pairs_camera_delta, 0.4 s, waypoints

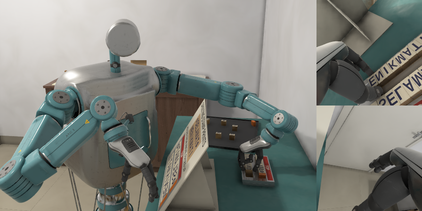R -52 213 847, 3 95 32, 71 21 -68, 96, tips 15 -12 123, 21 106 124, 4 106 125. L 337 232 1187, 4 94 33, 98 2 -18, 14, tips 16 -27 125, 16 -68 125, 7 -45 63. Base. Camera 650, -3 -95 -32

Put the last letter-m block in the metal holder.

L: position x=-2 y=-26 z=+1 rotation rx=+0.4 ry=-1.4 rz=-0.5 grip=+4 thumb thumb_x=+0 thumb_y=+4 thumb_z=+0 index index_x=+0 index_y=-1 index_z=+0 middle middle_x=+0 middle_y=+1 middle_z=+10
